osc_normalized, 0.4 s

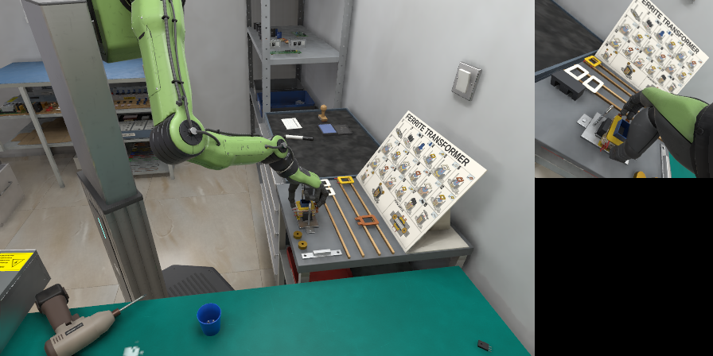R 326 -414 906, -1 -3 -100, 84 -54 1, 62, tips 15 8 125, 24 85 125, 6 85 126, -10 40 65. Base. Camera -284 -960 1519, 54 64 -54, 76 -65 -1

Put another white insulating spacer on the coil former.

[0.072, 0.012, 0.205, -0.022, -0.026, -0.016, -0.31, 0.000, 0.000, 0.000, 0.000, 0.000, 0.000, 0.000, 0.000, 0.000, 0.000, 0.000, 0.009, 0.000, 0.000, 0.000]
